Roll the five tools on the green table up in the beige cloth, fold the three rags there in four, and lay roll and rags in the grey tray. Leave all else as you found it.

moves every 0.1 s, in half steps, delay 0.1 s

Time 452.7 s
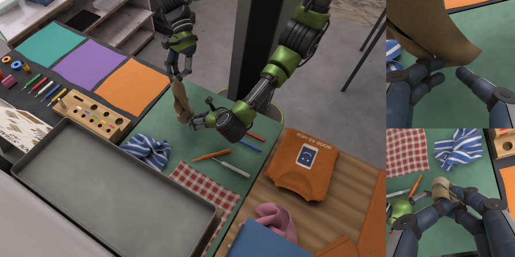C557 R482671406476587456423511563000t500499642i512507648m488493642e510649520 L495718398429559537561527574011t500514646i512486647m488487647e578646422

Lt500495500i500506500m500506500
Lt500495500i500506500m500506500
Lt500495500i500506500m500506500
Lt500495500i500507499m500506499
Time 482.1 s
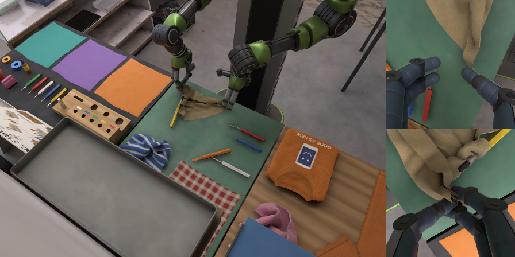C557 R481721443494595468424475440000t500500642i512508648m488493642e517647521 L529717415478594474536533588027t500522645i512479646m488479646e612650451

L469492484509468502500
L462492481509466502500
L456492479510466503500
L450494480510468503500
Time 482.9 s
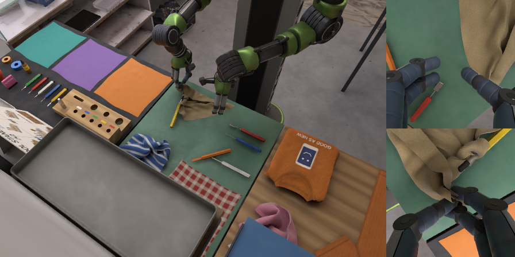C557 R481721443494595468424475440000t500500642i512508648m488493642e517647521 L514715408486596477498523597027t500522645i512479646m488479646e597651444

L440496482510468503500
L444498485509468502500
L446498489509468502500
L449498491509468502500
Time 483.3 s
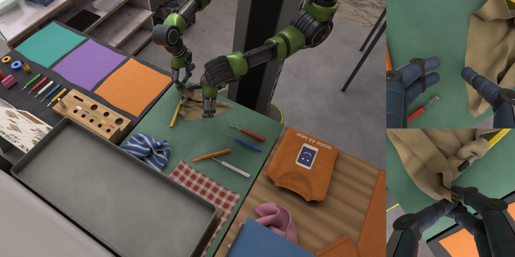C557 R481721443494595468424475440000t500500642i512508648m488493642e517647521 L503715405489598481479517596027t500522645i512479646m488479646e588651439

L449500491509468502500
L451502495510466500500
L450504497510468500500
L450506497510468500500
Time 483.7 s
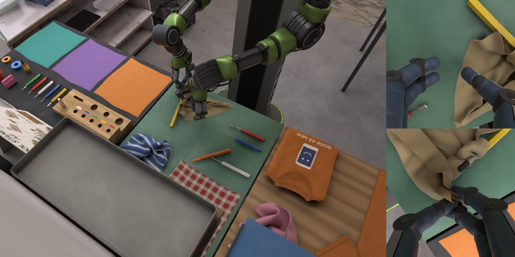C557 R481721443494595468424475440000t500500642i512508648m488493642e517647521 L496715404492598484463512592027t500522645i512479646m488479646e582650436

L448510499510468500500
L449512501510468500500
L450514503510468500500
L449514504509468502500
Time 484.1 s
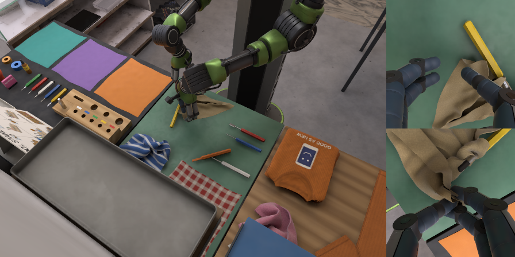C557 R481721443494595468424475440000t500500642i512508648m488493642e517647521 L485717403496599490444506582027t500522645i512479646m488479646e573647432

L449516504509468502500
R502498501 L448516506510468500500
L451516505508468499500
L466510505506478499500
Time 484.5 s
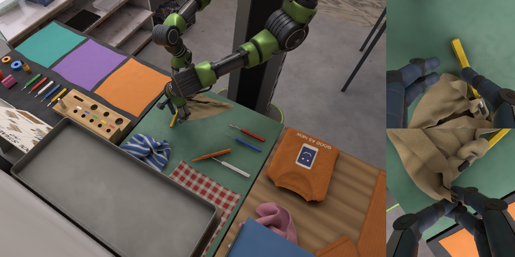C557 R481721443494595468424475440000t500500642i512508648m488493642e517647521 L476720404498600495429502570027t500522645i512479646m488479646e565644429

hold
L496500502
hold
hold
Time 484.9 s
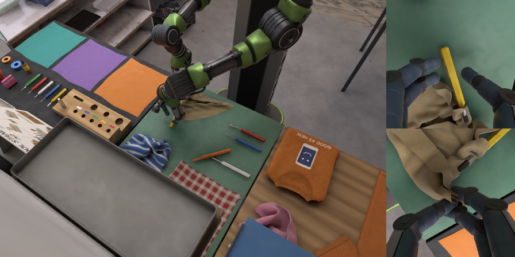C557 R481721443494595468424475440000t500500642i512508648m488493642e517647521 L473722405499600497424501565027t500522645i512479646m488479646e563643429

hold
hold
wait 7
L503500500503492500500t500495500i500504500m500505500
L503502500504486498500
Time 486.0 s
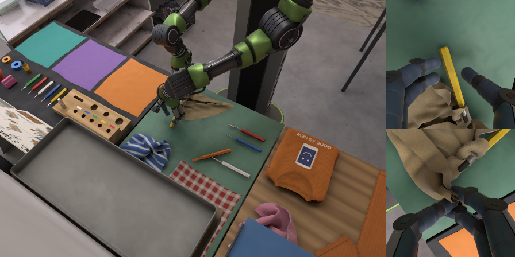C557 R481721443494595468424475440000t500500642i512508648m488493642e517647521 L473722405499600497424501565026t500522645i512479646m488479646e563643429

L503502500506480499500t500495500i500504500m500505500
L503502500506478499500t500495500i500504500m500505500
L503502500507478498500t500495500i500504500m500505500
L503504500505478496500t500495500i500504500m500505500
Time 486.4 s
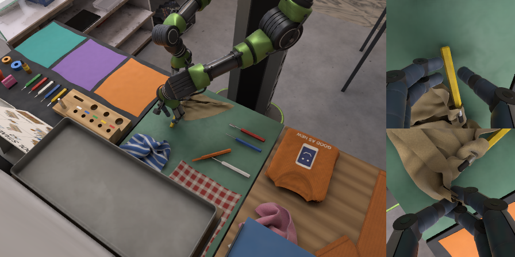C557 R481721443494595468424475440000t500500642i512508648m488493642e517647521 L473722404500600500417500556015t500516645i512483646m488485647e563643429

L503504500505480496500t500495500i500504500m500505500
L501502498505480496500t500497500i500504500
L501502498507480498500t500499500i500502500m500501500
L501502498507478498500t500496498i500503499m500503499
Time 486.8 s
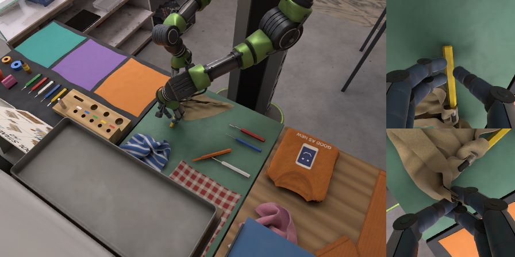C557 R481721443494595468424475440000t500500642i512508648m488493642e517647521 L473723404502600504411500545005t500511645i512488646m488490647e563643429

L504504498506478499500t500499500i500502500m500501500
L504502498504480498500t500496499i500502499m500503499
L503502500503486500500t500493497i500505498m500506498
Lt500502501i500501501m500499501
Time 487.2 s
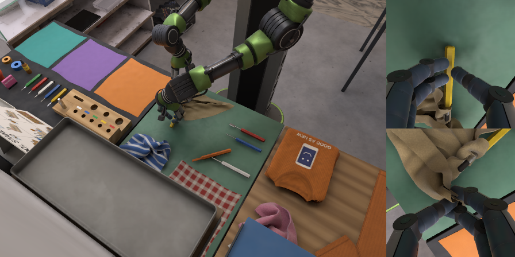C557 R481721443494595468424475440000t500500642i512508648m488493642e517647521 L473724404503600508406500533000t500508645i512490646m488492646e563643428

Lm500498501
hold
hold
hold
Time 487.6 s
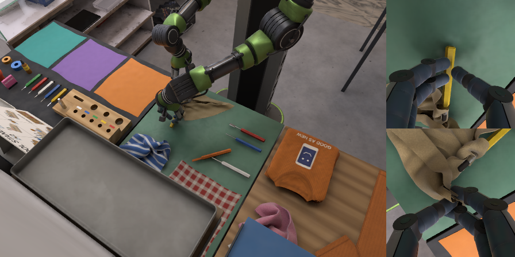C557 R481721443494595468424475440000t500500642i512508648m488493642e517647521 L473724404502600508405500531002t500510646i512491647m488491647e563643429

hold
L504498501
hold
hold
hold
hold
L502498501
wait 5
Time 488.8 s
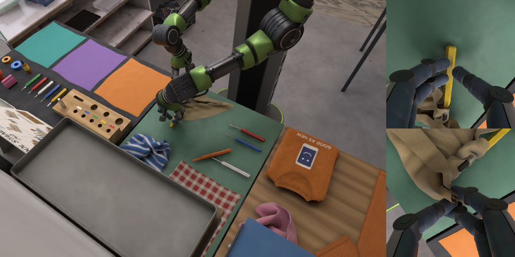C557 R481721443494595468424475440000t500500642i512508648m488493642e517647521 L473724404502600508405500531003t500511646i512491647m488491647e564643429

R503502500t500524483i500470482m500485490 L502502501
R506504499t500525483 L502508501
R508506499 L502510501
R510508500 L503510500
R510508500 L503508500
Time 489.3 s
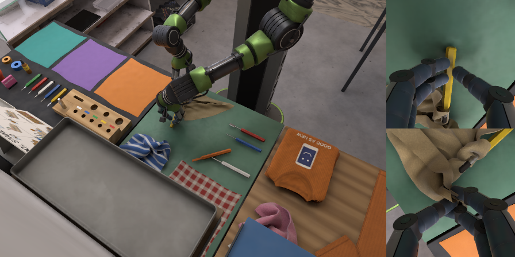C557 R482722443494595468424475440000t500500641i512508648m488492642e517647522 L473725404502600508405500531003t500511646i512491647m488491647e563643428

R510506500 L502508501
R510504497 L502508501
R511504498502498501500 L502508501
R511506498503498502500 L502508501
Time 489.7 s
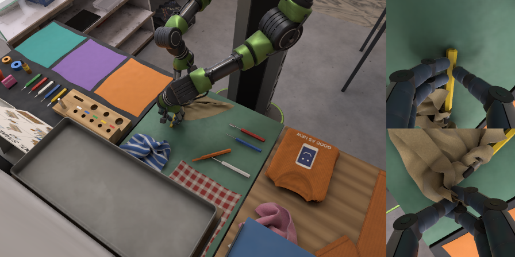C557 R483724442494595469424475440000t500500641i512508648m488492642e516647522 L473727404502600508405500532003t500511646i512491647m488491647e563643428

R510506500504498501500 L502508501
R508506499504498501500 L502508501
R511504498504498501500 L502508501m500499500
R511504498503498502500 L503510500
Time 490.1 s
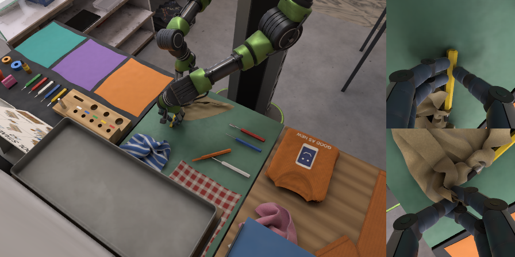C557 R485725442494595471425476438000t500500641i512508648m488492642e514648522 L473727404502600508405499531003t500511646i512491647m488491647e562643428

R510504500503498502500
R507502500
L503506502t500498499i500501499m500501500
Rm500485490
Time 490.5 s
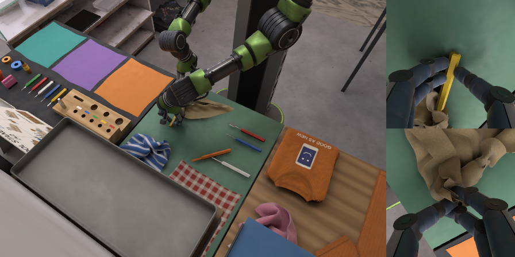C557 R486725442493596472426476438000t500500641i512508648m488492642e514648522 L473728404502600508405499531007t500513646i512490647m488487647e562642428

L503504502m500504499
Lt500497499m500505499
Lt500496498i500503499m500505498
Lt500493497i500504498m500506497
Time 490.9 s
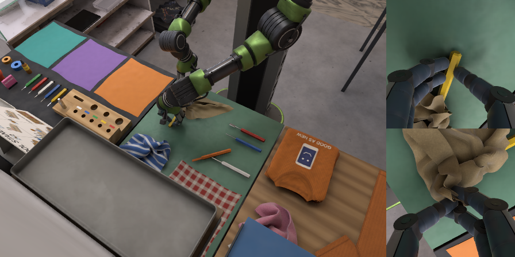C557 R486725442493596472426476437000t500500641i512508648m488492642e513648522 L473728404502600508405499531007t500512646i512490646m488487647e562642428

Lm500506498
L504506501t500494498i500504499
L504508501
L504512501
L506516502
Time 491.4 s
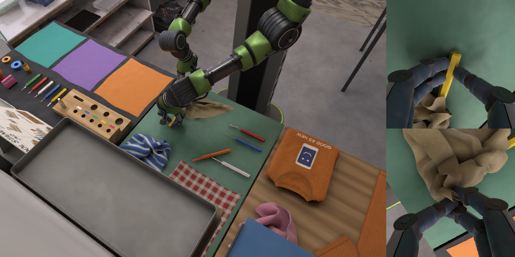C557 R486725442493596472426476437000t500500641i512508648m488492642e513648522 L473728404502600508405499532006t500512645i512490646m488487647e562642428

L506518502m500506498
L506516502500500497500
L506516502
hold
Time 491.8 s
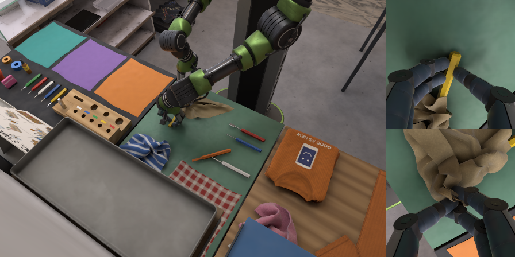C557 R486725442493596472426476437000t500500641i512508648m488492642e513648522 L473729404502600508405500532006t500512645i512490646m488487647e561642427

hold
hold
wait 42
R506500502502498501500
R511500506502496501500
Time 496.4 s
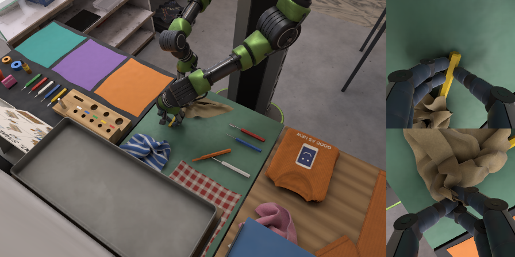C557 R486725442493596472426476437000t500500641i512508648m488492642e513648522 L473729404503600508405500532006t500512645i512490646m488487647e561642427

R515500506502494501500
R516500509500492503500
R517500508500492503500
R516500509500492503500
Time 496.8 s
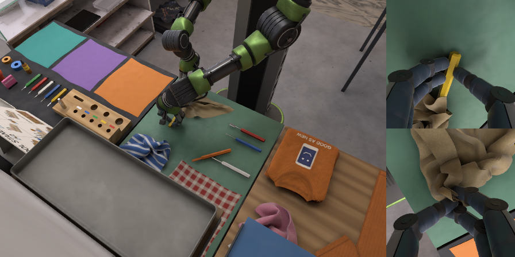C557 R489725444493596473429476434000t500500641i512508648m488492642e513647524 L473729404503600508405500532006t500512645i512490646m488487647e561642427

R514500508502494501500
R514500508502494501500
hold
R506500502
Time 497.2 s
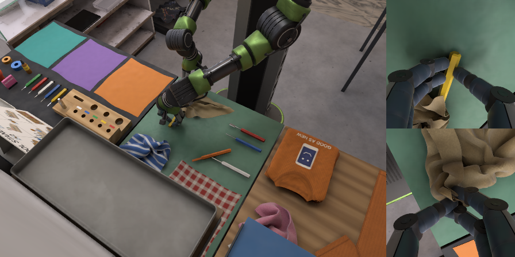C557 R491725445493596473431476431000t500500641i512508648m488492642e512647526 L473729404503600508405500532006t500512645i512490646m488487647e561642427

hold
hold
hold
hold
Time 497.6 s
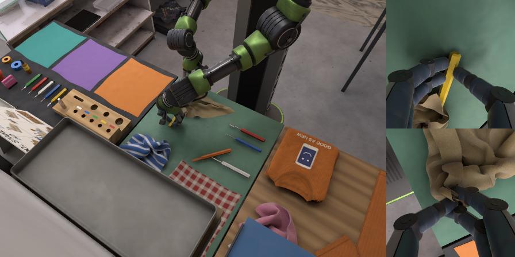C557 R491725445493596473432476431000t500500641i512508648m488492642e512647526 L473729404503600508405500532006t500512645i512490646m488487647e561642427

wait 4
R502500504
R506500509
R508500513
R509500514
R509500514
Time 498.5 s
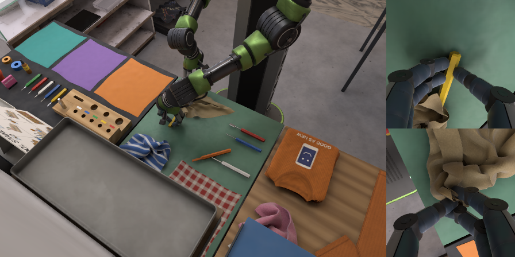C557 R492725447493596473432476431000t500500641i512508648m488492642e513646528 L473729404503600508405500532006t500512645i512490646m488487647e561642427

R509500514
hold
hold
hold
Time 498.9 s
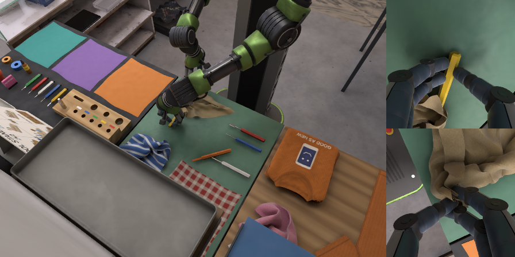C557 R494725449493596473432476431000t500500641i512508648m488492642e513645530 L473729404503600508405500532006t500512645i512490646m488487647e561642427

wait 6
R503500502
R507500508
R509500512
R508500513
R506500512
